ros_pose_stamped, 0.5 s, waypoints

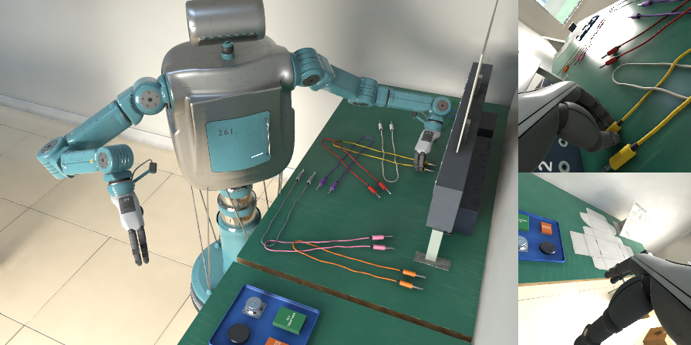R 439 -342 235, 0 0 -100, 100 0 0, 96, tips 15 -12 123, 21 106 124, 4 106 125. L 164 653 16, 8 2 -100, -66 75 -4, 11, tips 15 -31 125, 21 -58 126, 4 -56 126. Base. Camera 1348 -268 1114, -76 20 -62, 29 96 -4
right_pose: {position: {x: 0.4388, y: -0.3423, z: 0.2347}, orientation: {x: 0.708, y: 0.706, z: -0.001, w: 0.001}}
right_gripper: {position: 0.0960}
right_thumb: {thumb_x: 0.0150, thumb_y: -0.0120, thumb_z: 0.1231}
right_index: {index_x: 0.0212, index_y: 0.1056, index_z: 0.1242}
right_middle: {middle_x: 0.0041, middle_y: 0.1063, middle_z: 0.1253}
left_pose: {position: {x: 0.1643, y: 0.6534, z: 0.0162}, orientation: {x: -0.356, y: 0.934, z: -0.006, w: 0.038}}
left_gripper: {position: 0.0110}
left_thumb: {thumb_x: 0.0150, thumb_y: -0.0311, thumb_z: 0.1250}
left_index: {index_x: 0.0212, index_y: -0.0582, index_z: 0.1255}
left_middle: {middle_x: 0.0042, middle_y: -0.0560, middle_z: 0.1261}
base: {forward: 0.0000, left: 0.0000, turn_left: 0.000}

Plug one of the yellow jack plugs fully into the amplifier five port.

right_pose: {position: {x: 0.4390, y: -0.3418, z: 0.2348}, orientation: {x: 0.707, y: 0.707, z: -0.002, w: 0.002}}
left_pose: {position: {x: 0.1643, y: 0.6522, z: 0.0223}, orientation: {x: -0.356, y: 0.934, z: -0.010, w: 0.038}}
left_gripper: {position: 0.0000}
left_thumb: {thumb_x: 0.0170, thumb_y: -0.0527, thumb_z: 0.1182}
left_index: {index_x: 0.0202, index_y: -0.0444, index_z: 0.1212}
left_middle: {middle_x: 0.0042, middle_y: -0.0515, middle_z: 0.1226}
